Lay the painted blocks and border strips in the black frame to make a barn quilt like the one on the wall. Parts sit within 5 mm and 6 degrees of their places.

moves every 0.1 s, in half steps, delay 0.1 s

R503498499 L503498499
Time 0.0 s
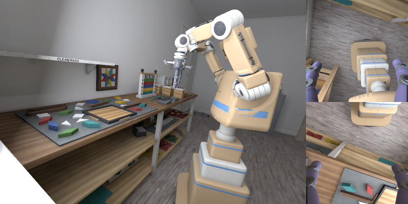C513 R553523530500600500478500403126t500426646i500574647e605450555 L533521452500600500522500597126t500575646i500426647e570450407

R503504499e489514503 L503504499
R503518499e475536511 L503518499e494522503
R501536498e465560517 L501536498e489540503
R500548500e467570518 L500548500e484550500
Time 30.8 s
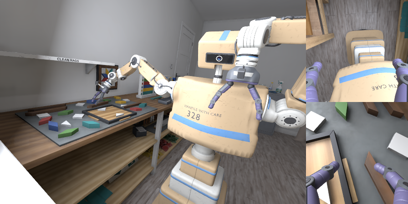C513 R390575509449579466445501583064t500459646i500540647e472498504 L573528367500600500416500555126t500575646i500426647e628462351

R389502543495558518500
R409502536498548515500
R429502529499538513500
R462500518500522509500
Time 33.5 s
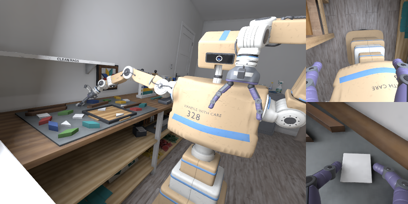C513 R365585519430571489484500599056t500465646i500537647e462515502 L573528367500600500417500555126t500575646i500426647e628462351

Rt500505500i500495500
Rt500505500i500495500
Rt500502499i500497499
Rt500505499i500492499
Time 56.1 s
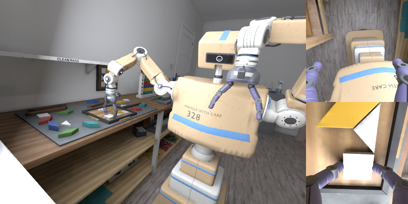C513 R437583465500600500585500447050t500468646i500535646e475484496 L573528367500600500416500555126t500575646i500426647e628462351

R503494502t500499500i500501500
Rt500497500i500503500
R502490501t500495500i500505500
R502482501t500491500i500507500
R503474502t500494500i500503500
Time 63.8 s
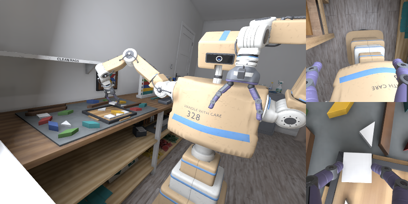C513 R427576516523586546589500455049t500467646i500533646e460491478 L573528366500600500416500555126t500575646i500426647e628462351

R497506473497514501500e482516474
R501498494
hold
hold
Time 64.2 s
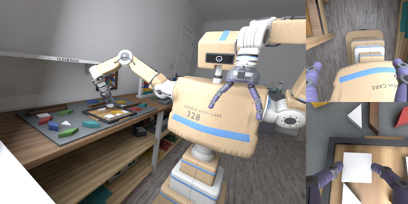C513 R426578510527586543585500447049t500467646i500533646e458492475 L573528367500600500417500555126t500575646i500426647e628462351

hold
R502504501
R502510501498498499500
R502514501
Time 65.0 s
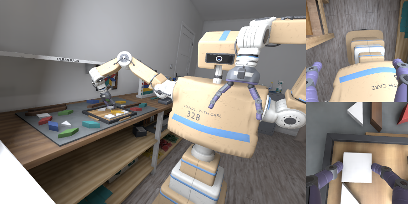C513 R426582510527586542585499448049t500467646i500533646e457495476 L573528367500600500417500555126t500575646i500426647e628462351

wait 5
R503496502
hold
hold
hold
Rt500503500i500496500
R502494501t500499500i500499500
R502492501t500498500i500502500
R504490500t500496500i500504500
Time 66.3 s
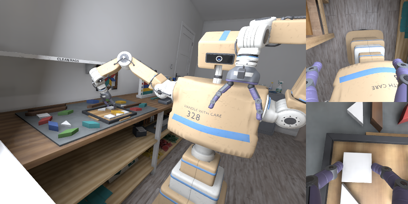C513 R426582510527587542585499448051t500466646i500534647e457495476 L573528367500600500416500555126t500575646i500426647e628462351

R504484500
R503476499t500497500
R503470495499498502500
R502470488497492501500
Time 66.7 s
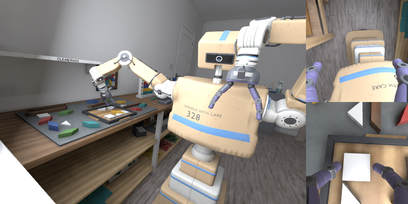C513 R426579510527587542586499448058t500462646i500537647e458492475 L573528367500600500416500555126t500575646i500426647e628462351

R504476468494480503500
R504486445491468504500
R502488419485452506500
R502490402481442505500
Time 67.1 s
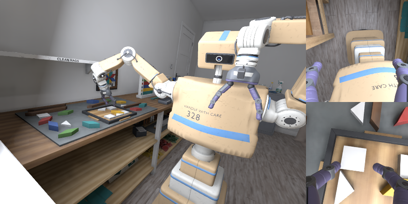C513 R426576502517589542593499464059t500462646i500537647e464484477 L573528367500600500416501555126t500575646i500426647e628462351

R501490397479438504500
R501490397478438502500e520486518
R500490394478436499500e512494516
R500492394479436497500
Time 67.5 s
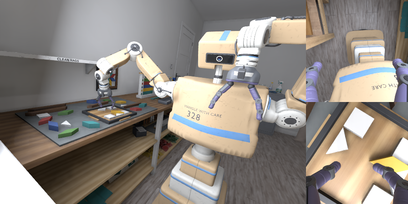C513 R425574480498595532600499508059t500462646i500537647e469480480 L573528367500600500416500555126t500575646i500426647e628462351

R498494393480436495500
R498494393479436493500e487512495
R497494395481436489500e479516488
R494496396482438487500
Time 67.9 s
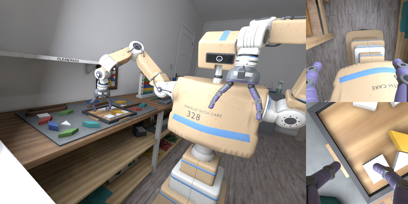C513 R424573457491598516586499552059t500462646i500537647e468480478 L573528367500600500417500555126t500575646i500426647e628462351

R494498396485438487500
R494498396485438487500
R496498413488448489500
R499498437492462491500
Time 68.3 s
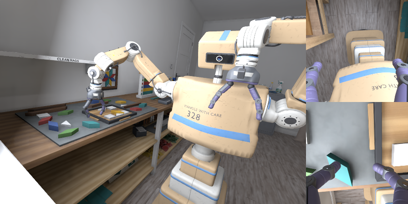C513 R423574436497600503555499583059t500462646i500537647e464481468 L573528367500600500416500555126t500575646i500426647e628462351

R501496466494478494500
R502496488
hold
hold
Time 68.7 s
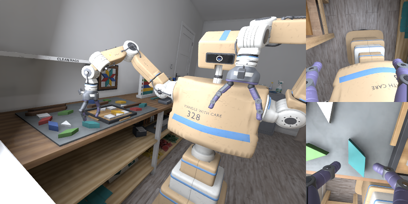C513 R423574429500600500543500590059t500462646i500537647e463482465 L573528367500600500416500555126t500575646i500426647e628462351

R502508501500500500500t500505500i500495500
R500518500
R500526500t500502500i500499500
R502528501t500504499i500494499
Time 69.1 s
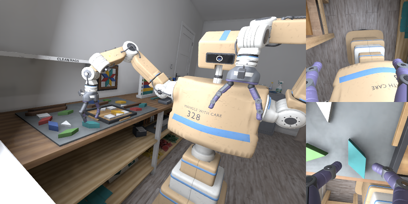C513 R422577429500600500543500590051t500466646i500534647e462483464 L573528367500600500416500555126t500575646i500426647e628462351

R503524502t500501500i500499500
R503514502t500504499i500494499
R503506499t500500501i500501500
Ri500501500
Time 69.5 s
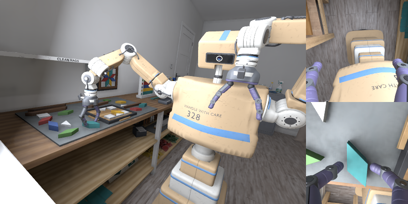C513 R422581429500600500543500590046t500468646i500531646e460485464 L573528367500600500416500555126t500575646i500426647e628462351

Rt500499500
R503496502
Rt500506499i500496500
Rt500505500
Ri500495500
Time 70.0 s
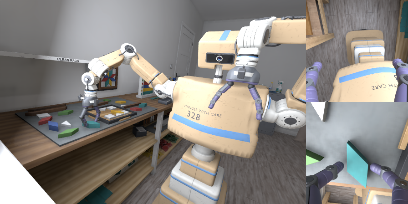C513 R422582429500600500543500590044t500470646i500531646e460485464 L573528367500600500416500555126t500575646i500426647e628462351

Rt500504500i500496500
Rt500504500i500496500
Rt500505500i500496500
Rt500501500i500499500
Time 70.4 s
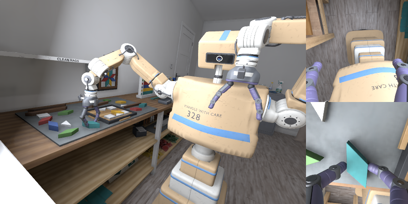C513 R422582429500600500543500590035t500475646i500527647e460485464 L573528367500600500416500555126t500575646i500426647e628462351

Rt500503499i500494499
R502494501t500504499i500491498
R502482501t500506499
R502468501i500491498
R504450505500502500500t500506498
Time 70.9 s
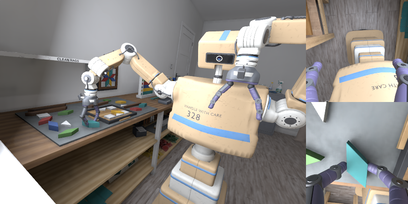C513 R422579429500600500543500590033t500475646i500525647e461484464 L573528367500600500417501555126t500575646i500426647e628462351

R508440514500508500500e516482512
R514456536500518500500e511496538
R522478558500530500500e508506559
R530492586500542500500
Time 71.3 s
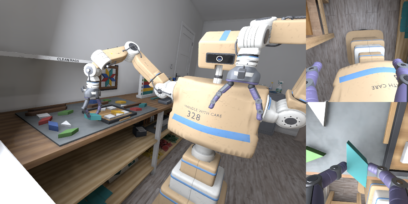C513 R425571435500600499554501584033t500475646i500525647e464482473 L573528367500600500417500555126t500575646i500426647e628462351

R536492603500552500500
R540494612501558498500e539506589
R541498610503558499500e548504578
R541502610503558499500
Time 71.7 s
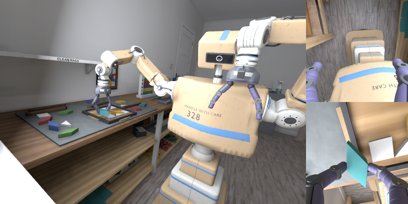C513 R432570458500600499582501557033t500475646i500525647e473484493 L573528367500600500417500555126t500575646i500426647e628462351

R539506607503554499500
R533506592503548499500
R526506572503538499500
R516502541
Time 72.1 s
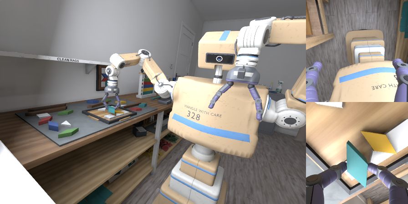C513 R438572476500600499596500527033t500475646i500525647e483486505 L573528367500600500416500555126t500575646i500426647e628462351

R508498514500506500500
R503496502
hold
R502498501
R502502501500502500500
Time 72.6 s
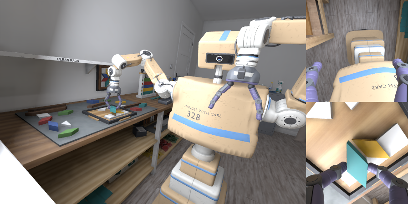C513 R439572478500600499597500524033t500475646i500525647e484486506 L573528367500600500416500555126t500575646i500426647e628462351

R503508499500504500500
R503510499
R503510502
R503508502
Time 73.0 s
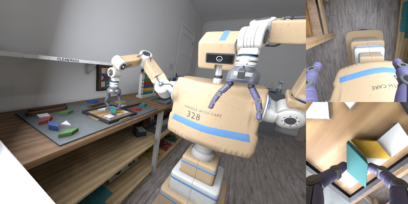C513 R439575478500600499597500522033t500475646i500525647e483488506 L573528367500600500417500555126t500575646i500426647e628462351

R505506503
R503506502
R503508502
R504510497
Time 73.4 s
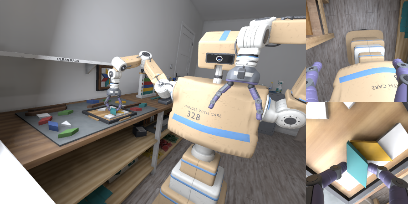C513 R439577478500600499597500522033t500475646i500525647e483489507 L573528367500600500417500555126t500575646i500426647e628462351

R506512497
R505508498
hold
hold
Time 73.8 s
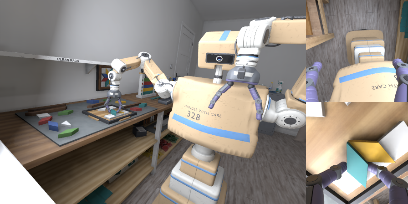C513 R440579478500600499597500522033t500475646i500525647e482490507 L573528367500600500416500555126t500575646i500426647e628462351

R503496499
Rt500504499i500493498
Rt500501500i500498500
R502494501t500499500i500501500
R502492501t500497500i500503500
R503490502t500496500i500504500
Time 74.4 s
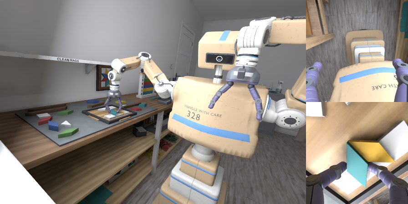C513 R440579478500600499597500522037t500473646i500527647e482490507 L573528367500600500416500555126t500575646i500426647e628462351

R503484502
R503476502i500502500
R504472505502502501500t500499500
R507476513502506501500t500499500
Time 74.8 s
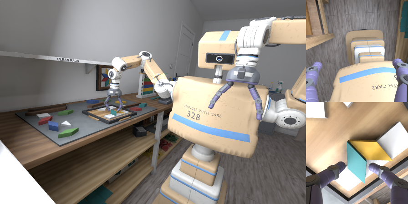C513 R440575478500600500598500522042t500470646i500530647e484488507 L573528367500600500416500555126t500575646i500426647e628462351

R514484533506512501500
R520490555512518502500
R527494577518526501500
R534494595522532501500
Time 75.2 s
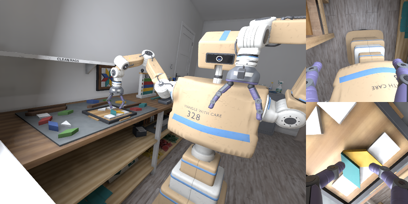C513 R443573489499600507600500510043t500470646i500530647e489485508 L573528367500600500417500555126t500575646i500426647e628462351

R538494604525536500500
R537494606525536500500
R533496604524536498500
R534498602524534495500
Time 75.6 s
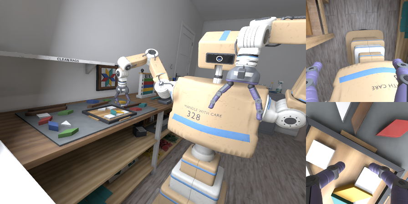C513 R450573511504597524599500484043t500470646i500530647e495483509 L573528367500600500416500555126t500575646i500426647e628462351

R534498602525534493500e491486483
R534500606525536493500e483488481
R534504606523536492500
R531508600521532491500e464512491
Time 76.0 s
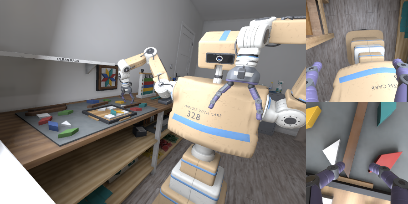C513 R457574533516592536591500459043t500470646i500530647e492482507 L573528367500600500416500555126t500575646i500426647e628462351

R527510586519528490500e458512485
R520508566516522493500e460514489
R512504536509512496500
hold
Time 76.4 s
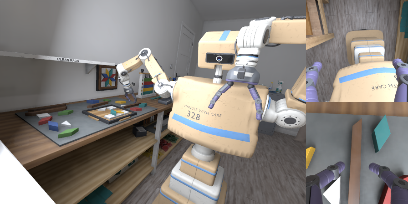C513 R462576547528587541584500445043t500470646i500530647e486484505 L573528367500600500416500555126t500575646i500426647e628462351

hold
hold
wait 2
R501500498
hold
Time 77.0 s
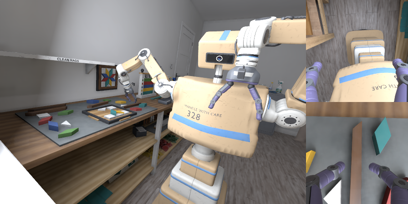C513 R462576547528586542584500445043t500470646i500530647e485484505 L573528367500600500416500555126t500575646i500426647e628462351

hold
hold
R503502504t500502500i500497500
R503510504499498502500t500505499i500492498
R501522503t500501500i500498500
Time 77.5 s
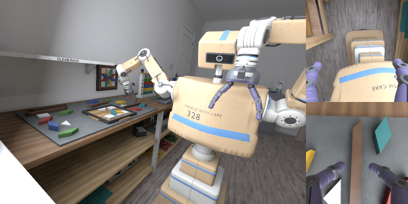C513 R461577547528587542584500445041t500471646i500529647e485485506 L573528367500600500416500555126t500575646i500426647e628462351

R502530501t500505499i500493499
R502528501t500501500i500499500
R503518499t500505499i500494499
Rt500500501i500502501
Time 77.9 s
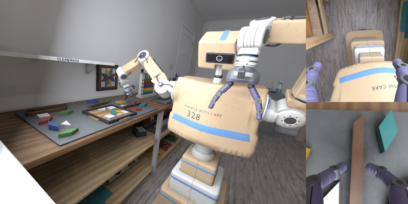C513 R461582547527587542584500446032t500475645i500523646e484488507 L573528367500600500417500555126t500575646i500426647e628462351

R503500499
R502498501
hold
hold
hold
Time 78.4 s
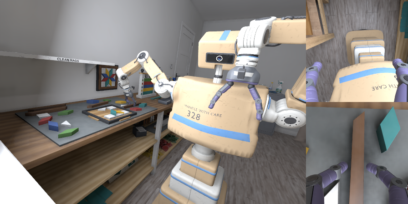C513 R461583547527587542584500446034t500474646i500525647e484488507 L573528367500600500416500555126t500575646i500426647e628462351

R504496500
hold
R503496502
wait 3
Rt500506500i500495500
hold
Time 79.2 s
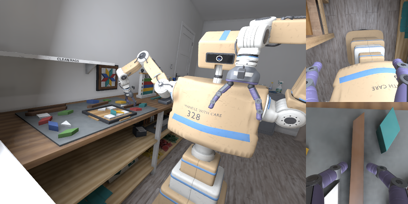C513 R461583547527587542584500446033t500475646i500525647e484488507 L573528367500600500416500555126t500575646i500426647e628462351

Rt500506500i500494500
Rt500506500i500494500
Rt500506500i500494500
Rt500502499i500497499
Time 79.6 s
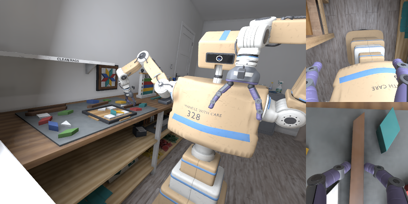C513 R461583547527587542584500446021t500482647i500520647e484488507 L573528367500600500417500555126t500575646i500426647e628462351

Rt500504498i500492497
Rt500505497i500491496
R503490499t500507498i500490497
R503476499t500507498
R504456497
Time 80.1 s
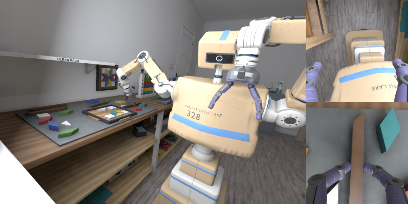C513 R461582547527587542584500446019t500482646i500518647e485487507 L573528367500600500417500555126t500575646i500426647e628462351

R501436494
R499438477
R498464455
R495486428
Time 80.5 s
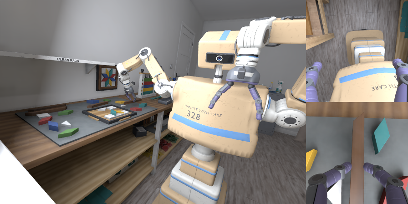C513 R461572544526587542584501446019t500482646i500519647e487481503 L573528367500600500416501555126t500575646i500426647e628462351

R493494407e485480466
R493494390e480480459
R495494387500500500500e478488462
R492496383e473494466
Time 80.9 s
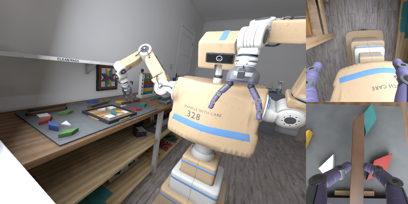C513 R459571524526587543584501446019t500482646i500519647e484477496 L573528367500600500417501555126t500575646i500426647e628462351

R492498388e468496463
R492500388498500499500e466490446
R492500383e464492438
R491500385e462500442
